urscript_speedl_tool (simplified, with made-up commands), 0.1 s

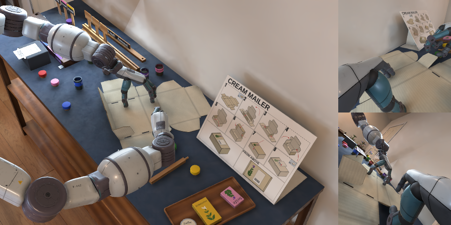R -37 1265 1170, 9 80 59, -10 -58 81, 30, tips 23 23 135, 24 94 138, 8 54 93. L -141 1299 1358, 12 93 -35, -98 5 -19, 98, tips 24 1 153, 30 -118 155, 7 -119 154. Base. Camera 1324, 0 71 70, 100 0 0

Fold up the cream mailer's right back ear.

right: speedl(in_tool([-0.001, 0.006, 0.000, -0.02, 0.02, 0.03]), a=5)
right: rq_move(193)
right: set_thumb([0.000, 0.000, 0.000])
right: set_index([0.000, 0.000, 0.000])
right: set_middle([0.000, 0.000, 0.000])
left: speedl(in_tool([0.000, 0.000, 0.000, 0.00, 0.00, 0.00]), a=5)
left: rq_move(43)
left: set_thumb([0.000, 0.000, 0.000])
left: set_index([0.000, 0.000, 0.000])
left: set_middle([0.000, 0.000, 0.000])
set_base([0.000, 0.000, 0.00])
